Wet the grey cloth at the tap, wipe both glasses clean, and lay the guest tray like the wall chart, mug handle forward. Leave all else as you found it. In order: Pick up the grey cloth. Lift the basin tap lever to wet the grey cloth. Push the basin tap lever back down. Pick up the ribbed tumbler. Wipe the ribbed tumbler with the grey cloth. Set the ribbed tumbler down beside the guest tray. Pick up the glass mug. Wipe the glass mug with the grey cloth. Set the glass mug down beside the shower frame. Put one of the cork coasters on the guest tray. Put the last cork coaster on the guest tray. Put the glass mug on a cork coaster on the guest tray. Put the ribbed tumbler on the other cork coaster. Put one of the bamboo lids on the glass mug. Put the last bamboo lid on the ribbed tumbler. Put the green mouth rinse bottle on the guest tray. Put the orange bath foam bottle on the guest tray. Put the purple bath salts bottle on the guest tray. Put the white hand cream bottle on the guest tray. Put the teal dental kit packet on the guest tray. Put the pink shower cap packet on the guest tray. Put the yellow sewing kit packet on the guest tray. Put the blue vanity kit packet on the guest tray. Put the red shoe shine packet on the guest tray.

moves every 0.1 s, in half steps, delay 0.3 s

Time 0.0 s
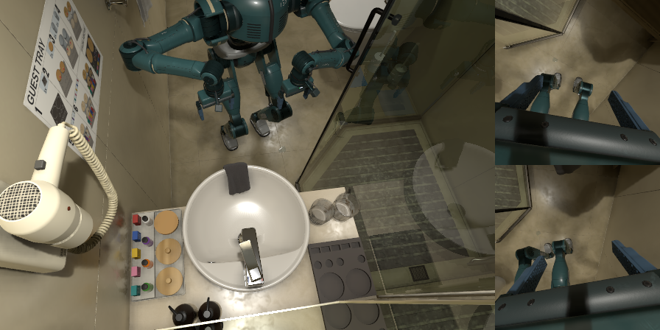C565 R479740413500600500409500458110e410696442 L555746432500600500410500457110e607721475

hold
B496502502
B485506506
B470511512
B457516517
B450519520
B447520521
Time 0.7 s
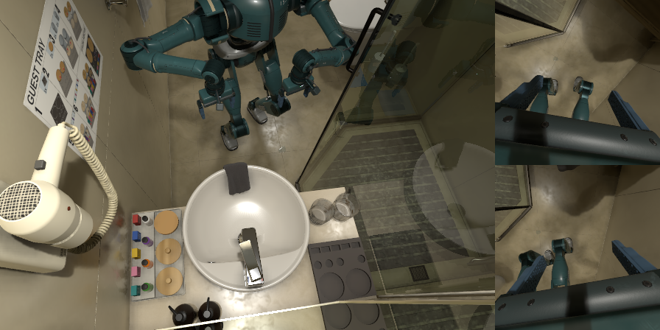C565 R480740416500600501410500457110e410696443 L556747436499600501410500456110e608721478

B449518520
B456516518
B468512514
B482507508
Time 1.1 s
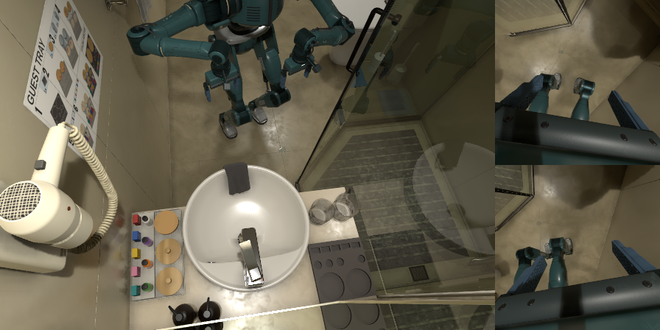C565 R484740438500600500413500451110e413696459 L559746462499600500413500450110e608721505

hold
hold
hold
hold
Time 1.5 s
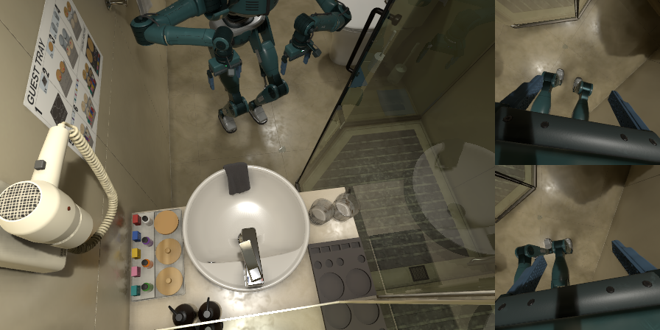C565 R486740450500600500414500448110e415696471 L560746477499600500415499447110e607721525

hold
hold
R530526518511514488500 L491508498495514514500e518500513
R561552537521528476500 L481516497491530529500e537496527
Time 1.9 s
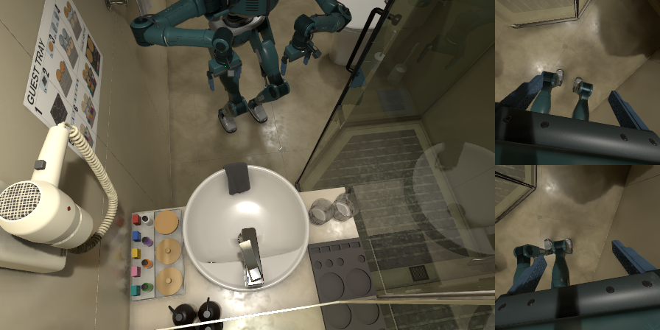C565 R486740449500600500414500448110e415696470 L560746476499600500415500447110e607721525

R573558547528536471500 L481516497487534534500e542502534
R571552549531540471500 L483512496484532534500e534520535
R570548550532544472500 L484510497480532533500
R569542552536546473500 L488508495475532531500
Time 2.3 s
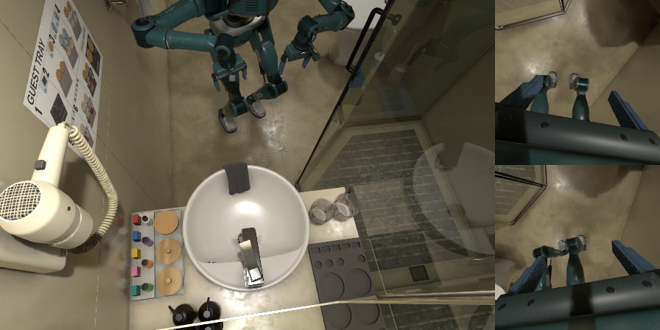C565 R494747454511599509409514461110e415697470 L557748476486599497410486460110e611721527

R569534552541550475500 L491504495472528529500
R567530551545554476500 L494500495469526526500e513550543
R567526548550558480500 L500498494465524525500e510552546
R567520545554560481500 L505498494462524522500
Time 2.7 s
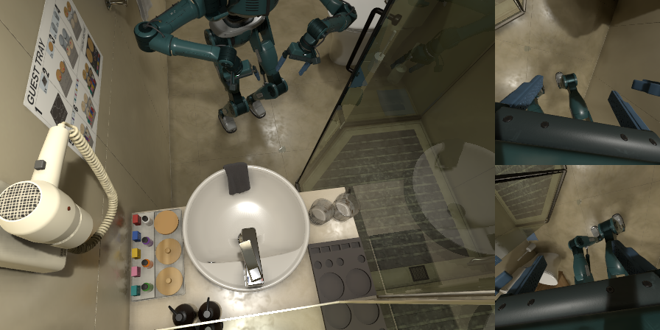C565 R509757465536590525407538499110e416700469 L554750475461591487410460486110e617727535

R565514538558562482500 L512496492459520520500
R560512531561566484500 L517492493456518517500
R555510522567568487500 L522492496453514512500
R553506512570570487500 L530492497449510506500
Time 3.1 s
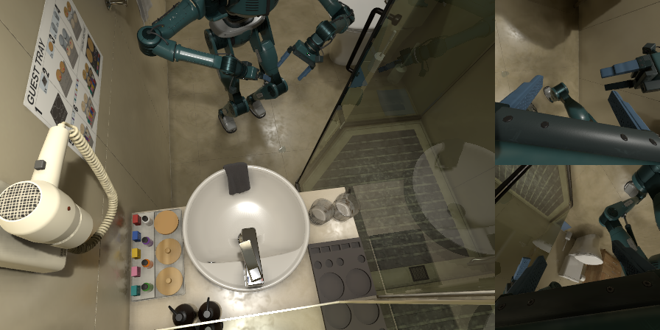C565 R524762475562571534425541551110e417704468 L555750473443577473418445515110e620737545

R548506502573572489500 L537490497448508502500
R544510496574572491500 L541490499446504498500
R539512486576572489500 L547492501444500491500
R533514481576572489500 L553492506444496483500
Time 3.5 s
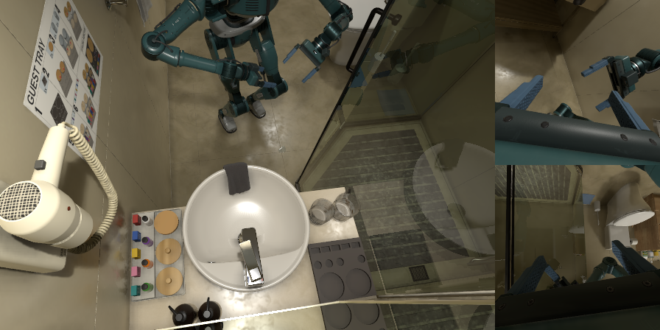C565 R535764479584548526466509594110e419709467 L560748472434559454425450543110e623745558

R525516477577570488500 L560492510443492474500
R522516474578570483500 L565494514444488467500
R521516473578570480500 L561498516452484461500
R520514475577568479500 L553502515460480460500
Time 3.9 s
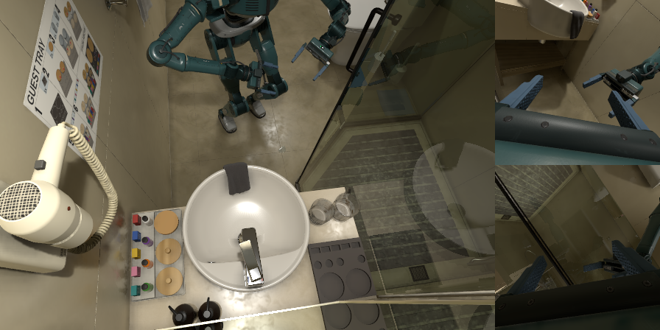C565 R543767476594533500516455588110e423717465 L571746473439542432421479558110e625750574

R518514479575566475500 L543508508475478468500
R516512482573566474500 L534514503490478478500
R516510485572564472500 L528514498499478489500
R515508489569562470500 L528516498504476493500
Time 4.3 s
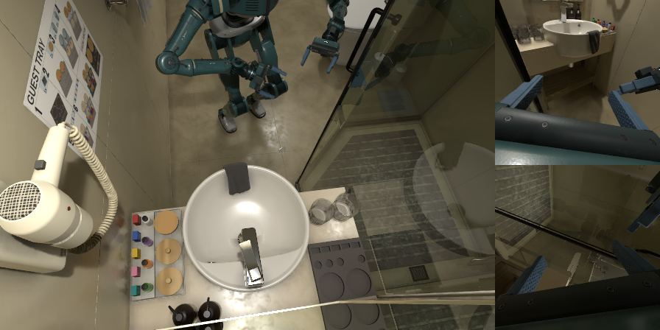C565 R547771471591528469538414533110e428731467 L583746477459530414415521548110e626750591

R514506493567560468500 L528518498507474498500
R513504498564558469500 L528520498509472502500
R510504501560556470500 L528522498510470506500
R507504504559554472500 L527522500512468511500
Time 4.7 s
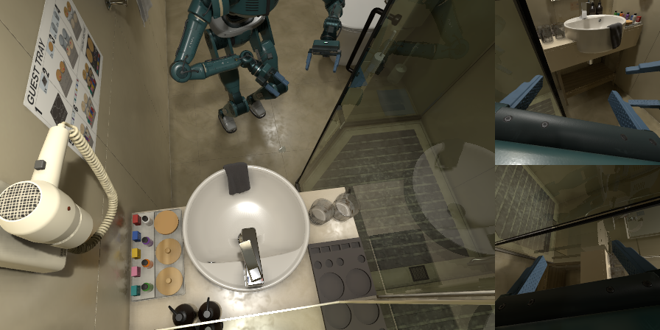C565 R551773468576533444518407468110e437747471 L590749477477533408410530533110e622754595

R505504507556552472500 L524520500511468512500
R502504510555552474500 L521516500508468515500
R499506513554550478500e555540543 L518512500507470517500
R500508516552546479500 L517508499507470517500
